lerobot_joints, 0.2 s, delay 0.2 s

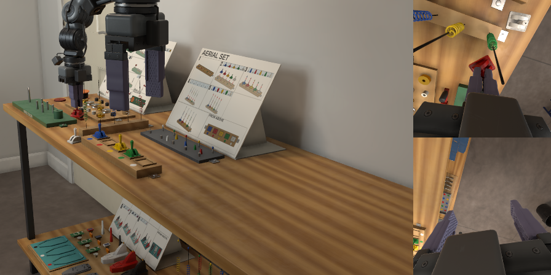R joints 16 0 -3 86 2 -101 1, 522 -226 1100, 0 0 -100, 0 -100 0, 94. L joints -1 63 -120 82 29 -21 70, -119 460 880, 0 0 -100, -41 -91 0, 7. Torso joints 742. Base. Camera 928 -904 1268, -38 88 -29, 92 40 2
{"right_j1.pos": 15.9, "right_j2.pos": -0.4, "right_j3.pos": -3.0, "right_j4.pos": 85.6, "right_j5.pos": 2.3, "right_j6.pos": -101.5, "right_j7.pos": 0.8, "right_grip.pos": 100, "left_j1.pos": -0.5, "left_j2.pos": 62.6, "left_j3.pos": -119.9, "left_j4.pos": 82.0, "left_j5.pos": 28.7, "left_j6.pos": -20.6, "left_j7.pos": 70.2, "left_grip.pos": 7, "t1.pos": 742.2, "forward.pos": 0.0, "left.pos": 0.0, "turn_left.pos": 0.0}

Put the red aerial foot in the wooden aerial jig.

{"right_j1.pos": 15.9, "right_j2.pos": -0.4, "right_j3.pos": -3.0, "right_j4.pos": 85.5, "right_j5.pos": 2.3, "right_j6.pos": -101.4, "right_j7.pos": 0.8, "right_grip.pos": 100, "left_j1.pos": -2.6, "left_j2.pos": 66.7, "left_j3.pos": -117.1, "left_j4.pos": 100.3, "left_j5.pos": 32.9, "left_j6.pos": -32.1, "left_j7.pos": 70.6, "left_grip.pos": 0, "t1.pos": 742.1, "forward.pos": 0.0, "left.pos": 0.0, "turn_left.pos": 0.0}
